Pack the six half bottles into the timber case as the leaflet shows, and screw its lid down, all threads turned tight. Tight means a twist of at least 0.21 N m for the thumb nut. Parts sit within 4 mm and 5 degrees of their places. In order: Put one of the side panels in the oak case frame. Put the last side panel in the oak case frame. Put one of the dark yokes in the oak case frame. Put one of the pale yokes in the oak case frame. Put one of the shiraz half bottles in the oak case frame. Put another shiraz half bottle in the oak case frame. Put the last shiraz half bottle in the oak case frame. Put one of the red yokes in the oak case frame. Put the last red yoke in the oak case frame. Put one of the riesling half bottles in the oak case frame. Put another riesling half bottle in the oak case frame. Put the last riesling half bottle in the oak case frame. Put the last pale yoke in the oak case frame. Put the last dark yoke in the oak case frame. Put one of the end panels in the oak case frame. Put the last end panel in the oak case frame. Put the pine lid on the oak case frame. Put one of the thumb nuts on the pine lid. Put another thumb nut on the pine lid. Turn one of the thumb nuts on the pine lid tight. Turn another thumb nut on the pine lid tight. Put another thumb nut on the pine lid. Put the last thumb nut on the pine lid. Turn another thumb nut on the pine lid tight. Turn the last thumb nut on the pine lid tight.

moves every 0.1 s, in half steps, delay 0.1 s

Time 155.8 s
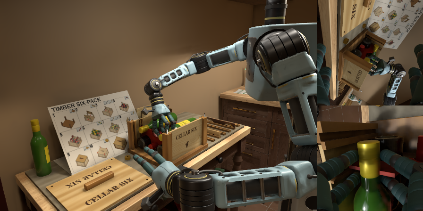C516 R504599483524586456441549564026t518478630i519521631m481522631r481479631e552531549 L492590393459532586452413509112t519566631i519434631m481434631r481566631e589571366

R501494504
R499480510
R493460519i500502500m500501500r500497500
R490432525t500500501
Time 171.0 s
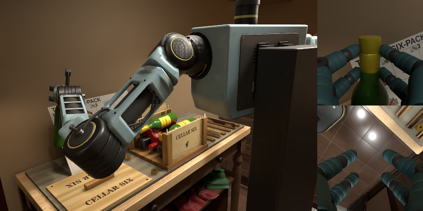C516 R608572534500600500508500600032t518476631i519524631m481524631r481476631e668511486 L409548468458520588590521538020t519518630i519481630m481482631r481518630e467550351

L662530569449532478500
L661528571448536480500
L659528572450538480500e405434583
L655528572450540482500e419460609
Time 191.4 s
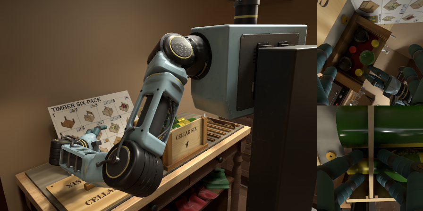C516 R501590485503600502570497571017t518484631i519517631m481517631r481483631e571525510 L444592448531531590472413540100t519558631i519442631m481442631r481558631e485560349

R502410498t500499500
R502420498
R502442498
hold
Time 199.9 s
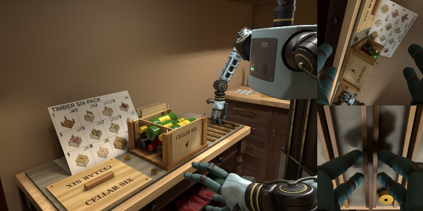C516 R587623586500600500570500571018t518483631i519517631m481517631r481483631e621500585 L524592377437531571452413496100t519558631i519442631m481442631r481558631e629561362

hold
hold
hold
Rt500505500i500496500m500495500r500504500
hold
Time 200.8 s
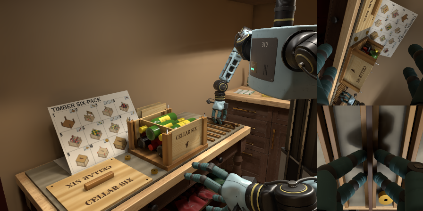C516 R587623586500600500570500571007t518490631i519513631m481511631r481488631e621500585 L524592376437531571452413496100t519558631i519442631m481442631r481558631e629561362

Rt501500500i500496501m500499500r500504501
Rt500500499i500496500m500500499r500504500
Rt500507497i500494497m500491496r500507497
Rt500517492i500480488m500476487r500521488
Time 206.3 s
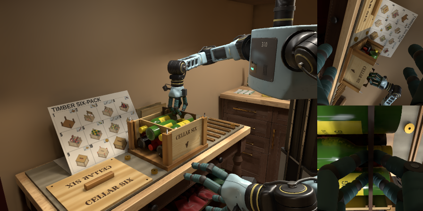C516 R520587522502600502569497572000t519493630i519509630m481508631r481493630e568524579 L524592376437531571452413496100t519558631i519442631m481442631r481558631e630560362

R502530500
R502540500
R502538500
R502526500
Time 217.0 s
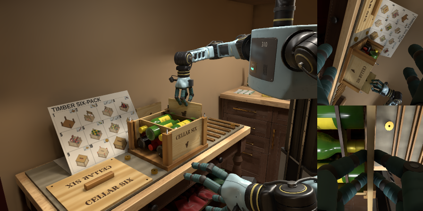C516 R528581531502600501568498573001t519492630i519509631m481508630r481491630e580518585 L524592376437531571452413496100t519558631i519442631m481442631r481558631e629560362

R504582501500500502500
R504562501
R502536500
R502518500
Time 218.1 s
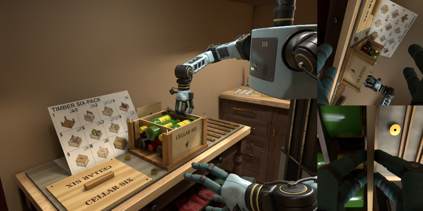C516 R528593531502600501568498573003t519491630i519510631m481509631r481490630e579521585 L524592376437531571452413496100t519558631i519442631m481442631r481558631e629560362

R504476501t500495500i500505500m500505500r500495500
R502454502500502500500t500490500i500509500m500510500r500490500
R495432519500516502500r500492500
R485422544499532504500t500495500i500505500m500505500
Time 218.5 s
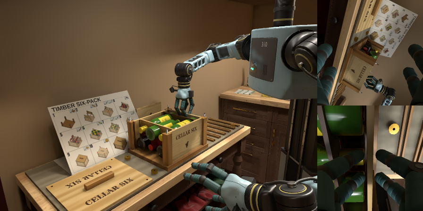C516 R528588531501600501570498572020t519481630i519518631m481518631r481482631e580519585 L524592376437531571452413496100t519558631i519442631m481442631r481558631e629560362

R469436584501556506500m500502500
R452454620501576506500
R438474644501590508500
R432484656501596508500t500500501
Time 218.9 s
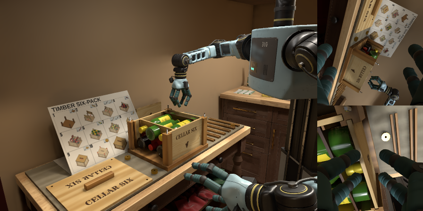C516 R523580544499600501587500549024t519480630i519520631m481520631r481480631e585516587 L524592376437531571452413496100t519558631i519442631m481442631r481558631e629560362

R428492657501600508500
R428496659501600508500
R424498657501600508500
R422500656502600510500
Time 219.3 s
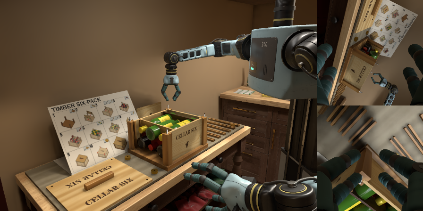C516 R511579568496600502600504499024t519480631i519520631m481520631r481480631e587514587 L524592376437531571452413496100t519558631i519442631m481442631r481558631e629560362

R423502650502598510500
R424506642503594509500e436514480
R435516622503582509500e437518476
R447526597503568509500e439518477
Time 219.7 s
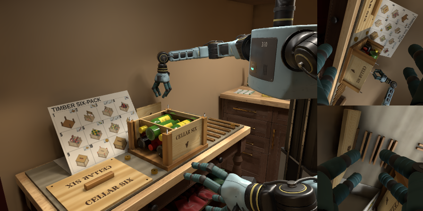C516 R498580593494600504583508445024t519480631i519520631m481520631r481480631e577517585 L524592377437531571452413496100t519558631i519442631m481442631r481558631e630560362

R467540562503546507500
R483548532
R494538511
hold
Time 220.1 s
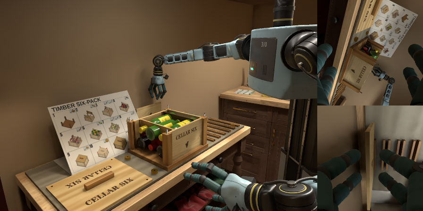C516 R493585601492600506571510430024t519480631i519520631m481520631r481480631e572520582 L524592376437531571452413496100t519558631i519442631m481442631r481558631e630560362

hold
hold
R502500498
hold
hold
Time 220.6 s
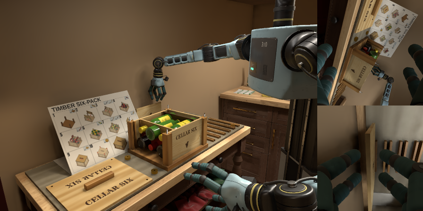C516 R493587601492599507571511430024t519480631i519520631m481520631r481480631e572520582 L524592376437531571452413496100t519558631i519442631m481442631r481558631e630560362

hold
hold
R502498498
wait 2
R502522498
R502546498502498498500
R502564498
R502564498
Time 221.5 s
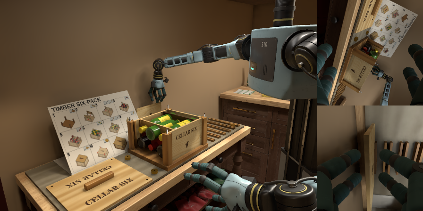C516 R493591601492599507571511430024t519480631i519520631m481520631r481480631e571521582 L524592376437531571452413496100t519558631i519442631m481442631r481558631e630560362

R500548498
hold
R502510498
hold
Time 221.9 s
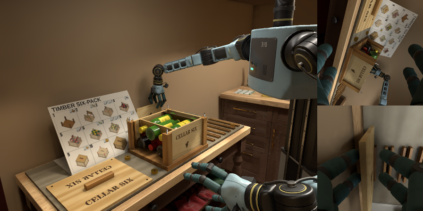C516 R493599601493599508571510431024t519480631i519520631m481520631r481480631e569524580 L524592376437531571452413496100t519558631i519442631m481442631r481558631e630560362

hold
hold
Rt500506500i500495500m500495500r500504501
hold
Rt500506499i500495500m500495500r500504500
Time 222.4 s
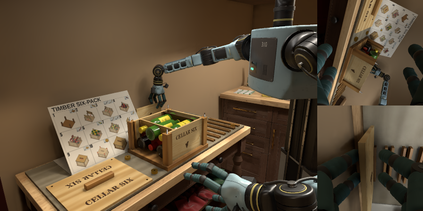C516 R493599601493599508571511431019t519483631i519518631m481518631r481481631e569524580 L524592376437531571452413496100t519558631i519442631m481442631r481558631e630560362

Rt500506500i500495500m500495500r500505500
Rt500505500i500495500m500495500r500506500
Rt500505500i500495500m500495500
Rt500499500i500495500m500495500r500505500
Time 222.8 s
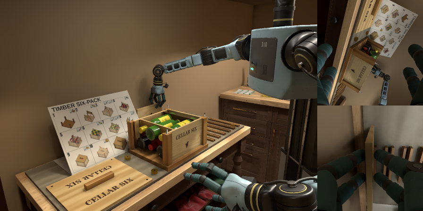C516 R493599601493599508571511431007t519489632i519512631m481512631r481487631e569524580 L524592376437531571452413496100t519558631i519442631m481442631r481558631e630560362

Ri500495500m500495500r500506500
Rt500503499i500499499m500499499r500502499
Rt500514494i500485493m500486493r500516492
Rt500523488i500472482m500472482r500530481
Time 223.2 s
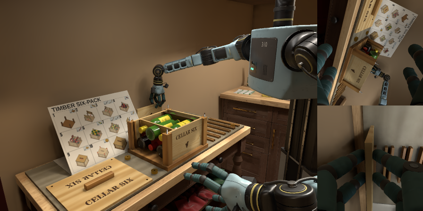C516 R493599601493599508571511431005t519489631i519510631m481510631r481489632e569524580 L524592376437531571452413496100t519558631i519442631m481442631r481558631e630560362

Rt500527484i500463473m500464474r500537473
R502482498
R502458498r500535474
R502422498
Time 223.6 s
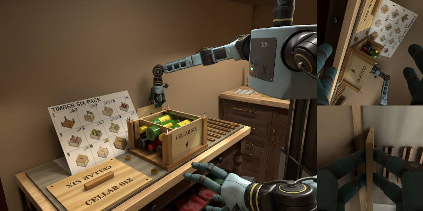C516 R493598601493599508572510431001t519492630i519509631m481509630r481491630e569524580 L524592377437531571452413496100t519558631i519442631m481442631r481558631e630560362

R504388499t500525485m500465474
R505366495498498500500
R506358489496492499500
R506368458490476499500
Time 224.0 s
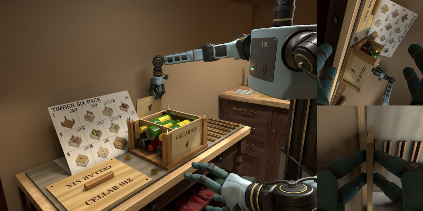C516 R493582601493599508572511431001t519492630i519509631m481509630r481491630e572520582 L524592376437531571452413496100t519558631i519442631m481442631r481558631e630560362

R509390412482452497500
R507414370476432496500
R501432342474420498500
R493442329478416501500
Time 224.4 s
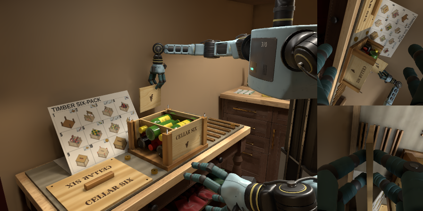C516 R494566588493600498586505449001t519492630i519509631m481509630r481491630e574516583 L524592377437531571452413496100t519558631i519442631m481442631r481558631e630560362

R482450321481416503500
R474456320487418506500e445498474
R464458319491422507500
R458462320497424508500
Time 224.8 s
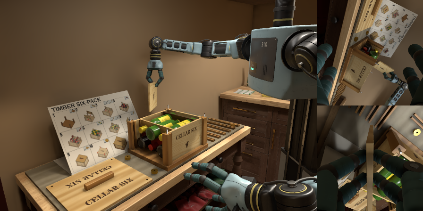C516 R491558561495599487599504490001t519492630i519509631m481509630r481491630e569516581 L524592376437531571452413496100t519558631i519442631m481442631r481558631e630560362

R454464321503426507500
R450468321507428507500
R450470323511432506500
R449472327513436506500
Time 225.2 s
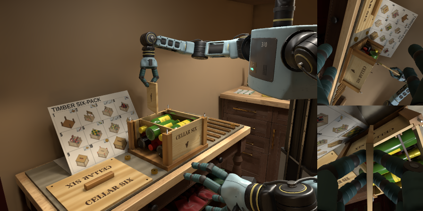C516 R483553534497599487595506529001t519492630i519509631m481509630r481491630e556515572 L524592376437531571452413496100t519558631i519442631m481442631r481558631e630560362

R454474333516440504500
R460478346516446502500
R468482364516452500500
R476496391512460500500
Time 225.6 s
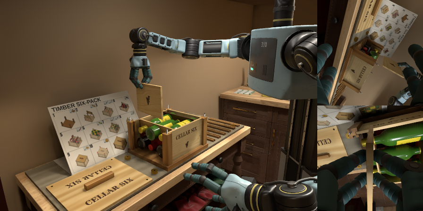C516 R476549508499600495581504558001t519492630i519509631m481509630r481491630e541513554 L524592376437531571452413496100t519558631i519442631m481442631r481558631e630560362

R485518427510470501500
R492538458504480501500
R498550484
R501544496
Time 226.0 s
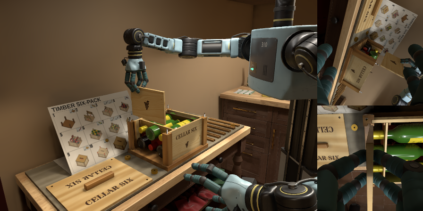C516 R473552496500600500571500571001t519492630i519509631m481509630r481491630e535511541 L524592376437531571452413496100t519558631i519442631m481442631r481558631e630560362

R502528500
hold
hold
hold
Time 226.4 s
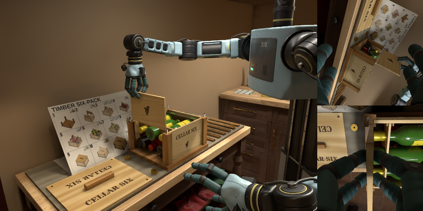C516 R473557496500600500570500572001t519492630i519509631m481509630r481491630e535514540 L524592376437531571452413496100t519558631i519442631m481442631r481558631e630560362

hold
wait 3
R503498507
hold
Rt500524486i500464472
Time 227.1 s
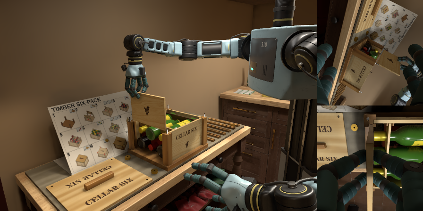C516 R473557496500600500570500572001t519492630i519509631m481509630r481491630e535514540 L524592376437531571452413496100t519558631i519442631m481442631r481558631e630560362

hold
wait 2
R502504502498500502500
R504508503495498503500
R504512503
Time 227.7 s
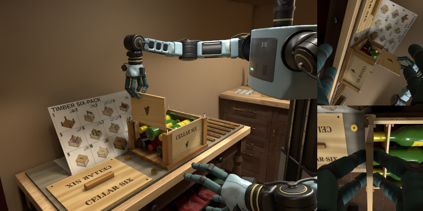C516 R473557496499600500570501572001t519492630i519509630m481509630r481491630e535514541 L524592376437531571452413496100t519558631i519442631m481442631r481558631e630560362

R504512503
R504512503
R502512500
R502512500
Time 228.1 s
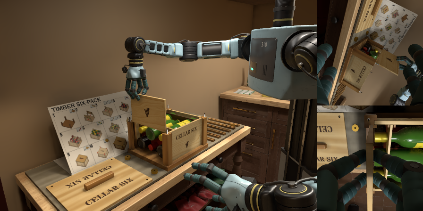C516 R473559496498600498569502572001t519492630i519509630m481509630r481491630e535515542 L524592376437531571452413496100t519558631i519442631m481442631r481558631e630560362

R502512500
R504508503
R504504503
hold
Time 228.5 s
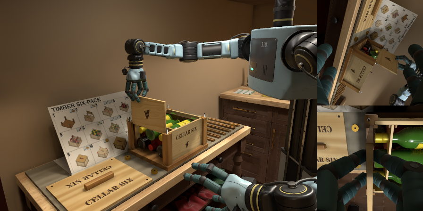C516 R473562496498600498569502572001t519492630i519509630m481509630r481491630e535516542 L524592376437531571452413496100t519558631i519442631m481442631r481558631e630560362

hold
R502502502
R502518502
R502540502
R504566503
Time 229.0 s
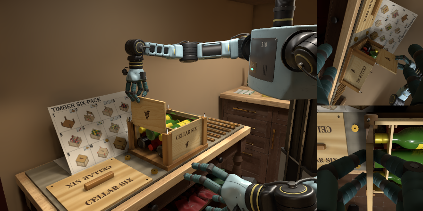C516 R473563496498600498569502572001t519492630i519509630m481509630r481491630e536517542 L524592376437531571452413496100t519558631i519442631m481442631r481558631e630560362

R504586503
R504598503
R504602503
R504602503
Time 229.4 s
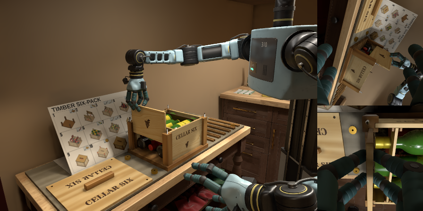C516 R473576496498600498569502572001t519492630i519509630m481509630r481491630e536523542 L524592376437531571452413496100t519558631i519442631m481442631r481558631e630560362

R504596501
R502582500
R502564500
R502538502
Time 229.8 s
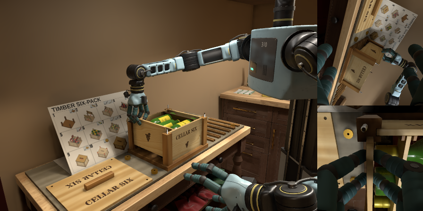C516 R473589496499600498569502572001t519492630i519509630m481509630r481491630e537528541 L524592376437531571452413496100t519558631i519442631m481442631r481558631e630560362

R504518503
hold
hold
hold
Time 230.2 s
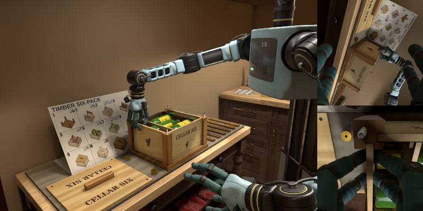C516 R473594496498600498569502572001t519492630i519509630m481509630r481491630e537529540 L524592376437531571452413496100t519558631i519442631m481442631r481558631e630560362

R502502502t500518491i500471481m500472482r500528482
Rt500506497i500489495m500490495r500510495
Rt500499500i500501500m500501500r500499500
Rt500497500i500503500m500503500r500497500
Rt500496500i500505500m500505500r500496500
Rt500490500i500510500m500510500r500490500
Rr500492500
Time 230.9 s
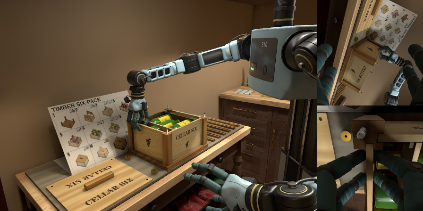C516 R473594497498600498569502572008t519488631i519512631m481512631r481488631e537530540 L524592376437531571452413496100t519558631i519442631m481442631r481558631e630560362

R504498501t500495500i500506500m500505500
hold
hold
R504494503
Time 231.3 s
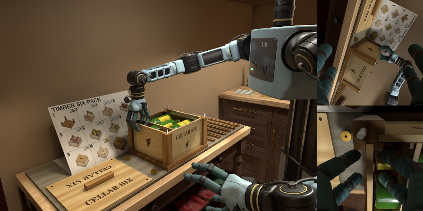C516 R473594496498600498569502572024t519480631i519520631m481520631r481480631e537530540 L524592376437531571452413496100t519558631i519442631m481442631r481558631e630560362

R502474502
R503450505
R514422514492506501500
R530406531484512502500
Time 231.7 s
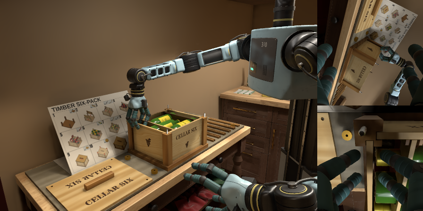C516 R473590497498600498569503572024t519480631i519520631m481520631r481480631e537529540 L524592376437531571452413496100t519558631i519442631m481442631r481558631e630560362

R557408563469522503500
R583418595457530506500
R604428619446536508500
R616434629440538509500
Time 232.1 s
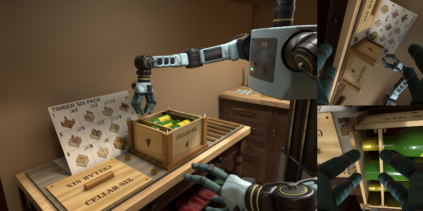C516 R483576508493598479578518560024t519480631i519520631m481520631r481480631e549525564 L524592376437531572452413496100t519558631i519442631m481442631r481558631e630560362

R622436629440540511500
R621436625441540513500
R616438616447538514500
R608442605454536513500
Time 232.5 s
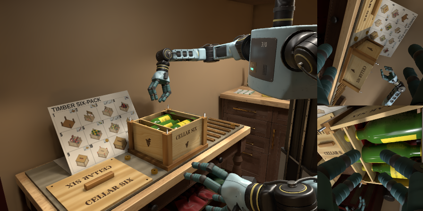C516 R498567525481587455585537537024t519480631i519520631m481520631r481480631e572521582 L524592377437531572452413496100t519558631i519442631m481442631r481558631e630560362

R587452584462530511500
R564464562473524508500
R537478538481516503500
R519488521
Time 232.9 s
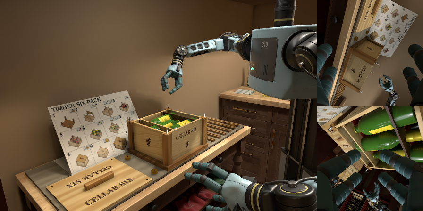C516 R511560537468576443587548515024t519480631i519520631m481520631r481480631e599507589 L524592376437531571452413496100t519558631i519442631m481442631r481558631e629561362

hold
hold
hold
hold
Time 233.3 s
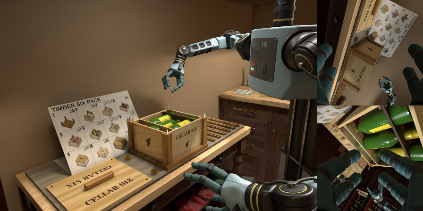C516 R512559539467574442587548511024t519480631i519520631m481520631r481480631e604504588 L524592376437531571452413496100t519558631i519442631m481442631r481558631e629561362

hold
hold
R503500496
hold
R503500496
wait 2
B500500497
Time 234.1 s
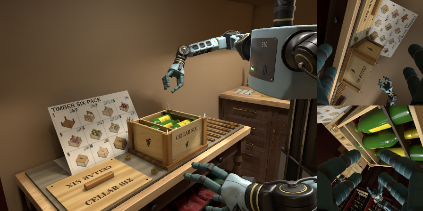C516 R512559539467574442587548511024t519480631i519520631m481520631r481480631e603504588 L524592376437531571452413496100t519558631i519442631m481442631r481558631e629560362

B500500490
B501501478
B501502467
B502503456
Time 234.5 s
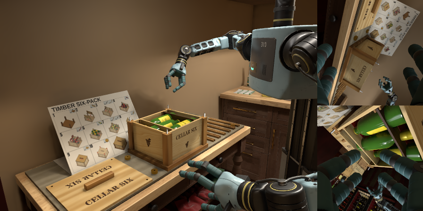C516 R515559543464574443588548508024t519480631i519520631m481520631r481480631e607504589 L521592380440531574452413498100t519558631i519442631m481442631r481558631e626560362

B502503446
B502504437
B502504430
B503504425
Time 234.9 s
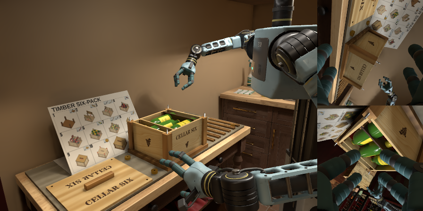C516 R531559559454574451587548491024t519480631i519520631m481520631r481480631e632504587 L506592399455531584452413507100t519558631i519442631m481442631r481558631e605561360

B503504421
B503504418
B503505417
B503505418
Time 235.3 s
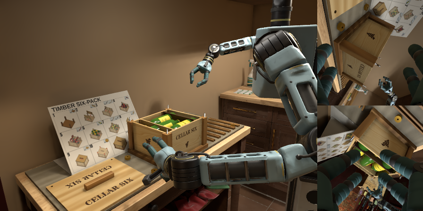C516 R552559574445574461584548473024t519480631i519520631m481520631r481480631e652504582 L494592422473531591454413517100t519558631i519442631m481442631r481558631e587561363

B503504422
B502504426
B502504432
B502503440
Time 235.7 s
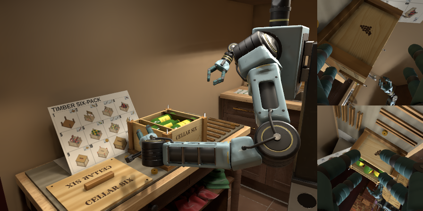C516 R580559585438574476575548454024t519480631i519520631m481520631r481480631e682504566 L487592451497531595460413527100t519558631i519442631m481442631r481558631e560560374

B502503449
B501502459
B501502470
B501501481
